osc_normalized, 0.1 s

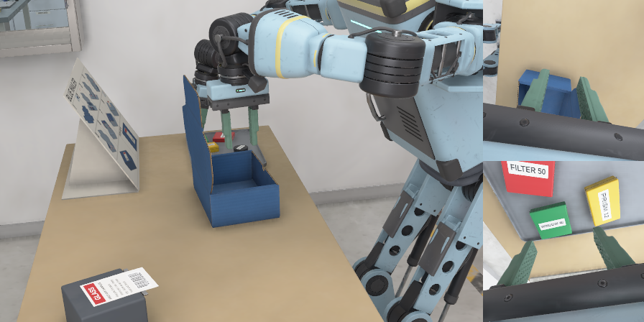R 485 -422 868, 25 -1 -97, 4 100 0, 78. L 514 231 1038, -1 0 -100, 100 0 -1, 39. Base. Camera 809 1463 1487, -22 -91 -36, -97 25 -5

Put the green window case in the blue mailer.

[0.001, -0.029, -0.005, 0.000, 0.000, 0.000, -0.42, 0.000, 0.000, 0.000, 0.000, 0.000, 0.000, 0.29, 0.000, 0.000, 0.000]
